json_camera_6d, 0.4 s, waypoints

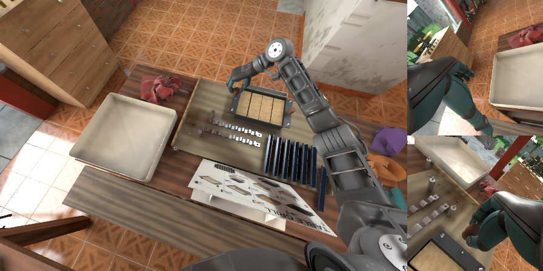R 151 -209 677, 0 38 93, -100 -9 4, 20, tips 15 29 124, 23 65 125, 7 63 126, -11 43 56. L -528 58 338, 0 37 93, 26 90 -36, 96, tips 15 12 123, 21 -106 124, 4 -106 125, -13 -107 122. Base. Head -15 68. Camera 1562, 0 -37 -93
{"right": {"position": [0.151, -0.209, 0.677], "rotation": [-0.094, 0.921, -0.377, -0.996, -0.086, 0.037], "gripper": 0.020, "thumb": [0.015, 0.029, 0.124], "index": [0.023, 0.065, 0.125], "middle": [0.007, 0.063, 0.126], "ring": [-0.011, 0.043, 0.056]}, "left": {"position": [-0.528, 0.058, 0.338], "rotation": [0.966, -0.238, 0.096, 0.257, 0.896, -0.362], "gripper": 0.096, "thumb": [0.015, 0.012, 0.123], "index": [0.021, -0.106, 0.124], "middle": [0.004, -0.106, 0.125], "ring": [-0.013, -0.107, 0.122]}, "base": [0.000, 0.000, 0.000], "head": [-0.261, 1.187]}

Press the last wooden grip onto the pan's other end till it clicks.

{"right": {"position": [0.167, -0.213, 0.730], "rotation": [-0.100, 0.923, -0.371, -0.995, -0.092, 0.039], "gripper": 0.006, "thumb": [0.016, 0.045, 0.119], "index": [0.023, 0.058, 0.123], "middle": [0.006, 0.055, 0.122], "ring": [-0.010, 0.042, 0.057]}, "left": {"position": [-0.528, 0.058, 0.338], "rotation": [0.966, -0.238, 0.096, 0.257, 0.896, -0.362], "gripper": 0.096, "thumb": [0.015, 0.012, 0.123], "index": [0.021, -0.106, 0.124], "middle": [0.004, -0.106, 0.125], "ring": [-0.013, -0.107, 0.122]}, "base": [0.000, 0.000, 0.000], "head": [-0.260, 1.186]}
